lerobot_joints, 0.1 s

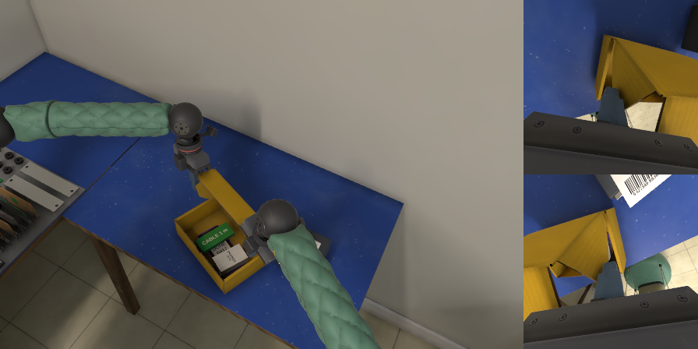R joints 79 52 -81 115 -89 79 -100, 702 -170 167, 0 27 -96, -31 -91 -26, 0. L joints 77 36 -77 98 94 -90 44, 780 76 165, -16 -22 -96, -26 -93 26, 0. Torso joints 665. Base. Camera 247 -460 1154, 53 33 -78, 57 -82 5
{"right_j1.pos": 79.3, "right_j2.pos": 52.4, "right_j3.pos": -81.3, "right_j4.pos": 114.9, "right_j5.pos": -88.6, "right_j6.pos": 78.7, "right_j7.pos": -100.4, "right_grip.pos": 0, "left_j1.pos": 77.4, "left_j2.pos": 36.2, "left_j3.pos": -77.1, "left_j4.pos": 97.6, "left_j5.pos": 94.4, "left_j6.pos": -89.7, "left_j7.pos": 43.8, "left_grip.pos": 0, "t1.pos": 664.6, "forward.pos": 0.0, "left.pos": 0.0, "turn_left.pos": 0.0}

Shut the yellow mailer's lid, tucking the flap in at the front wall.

{"right_j1.pos": 77.5, "right_j2.pos": 52.0, "right_j3.pos": -80.5, "right_j4.pos": 113.3, "right_j5.pos": -85.9, "right_j6.pos": 76.6, "right_j7.pos": -102.2, "right_grip.pos": 0, "left_j1.pos": 76.0, "left_j2.pos": 35.4, "left_j3.pos": -76.6, "left_j4.pos": 95.8, "left_j5.pos": 97.2, "left_j6.pos": -89.9, "left_j7.pos": 43.6, "left_grip.pos": 0, "t1.pos": 664.4, "forward.pos": 0.0, "left.pos": 0.0, "turn_left.pos": 0.0}
